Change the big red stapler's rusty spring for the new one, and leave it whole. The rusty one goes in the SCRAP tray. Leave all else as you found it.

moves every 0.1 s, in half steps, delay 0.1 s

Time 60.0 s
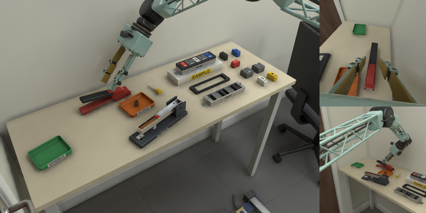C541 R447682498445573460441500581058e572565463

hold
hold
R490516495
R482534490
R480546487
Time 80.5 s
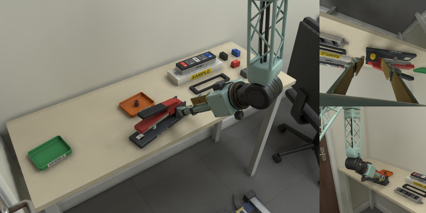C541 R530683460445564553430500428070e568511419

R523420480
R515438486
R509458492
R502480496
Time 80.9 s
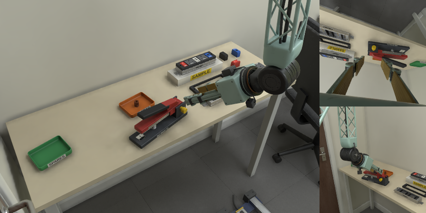C541 R535666456445564553430500428070e578494412

hold
hold
R500500500
hold
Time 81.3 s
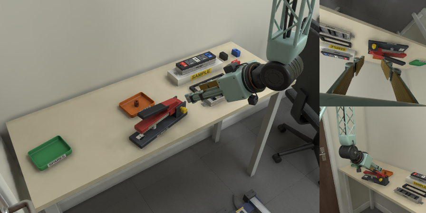C541 R536664455445564553430500428070e580491411

hold
hold
hold
hold
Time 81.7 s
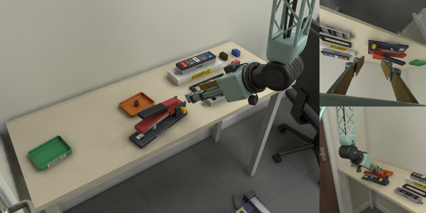C541 R536664455445564553430500428070e580491411

hold
hold
hold
hold
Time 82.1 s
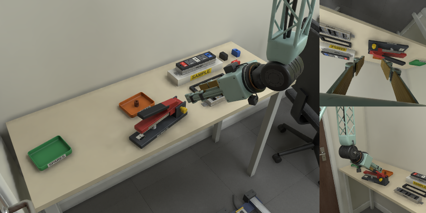C541 R536664455445564553430500428070e580491411

done
